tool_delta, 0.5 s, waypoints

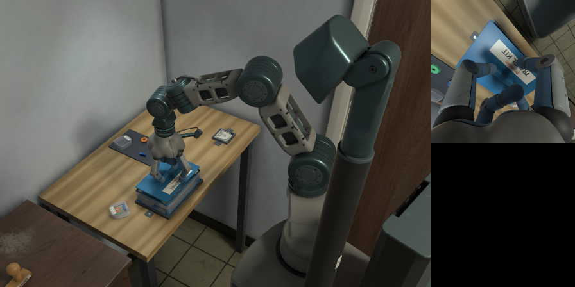R -142 954 982, -1 100 0, -53 0 -85, 45, tips 0 -31 158, 49 0 157, 0 34 159, 24 0 99. Base. Camera 1827, 0 65 76, 100 0 0

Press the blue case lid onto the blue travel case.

R500500509500499500486t500507498i499500499m500491497r500500500 B500500500
